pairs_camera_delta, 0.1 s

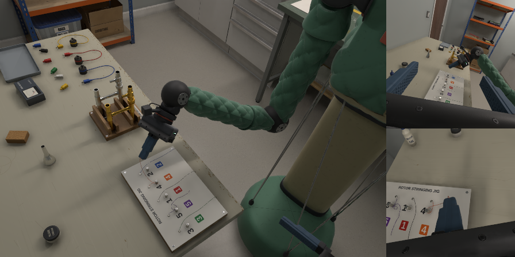R -151 81 893, -48 88 7, -82 -47 32, 0. L 133 210 520, -70 -51 50, 72 -51 48, 110. Camera 1684, 9 -66 -74

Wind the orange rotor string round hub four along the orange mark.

R: position x=+33 y=-12 z=+23 rotation rx=+1.0 ry=+1.4 rz=+0.2 | L: position x=+0 y=+0 z=+0
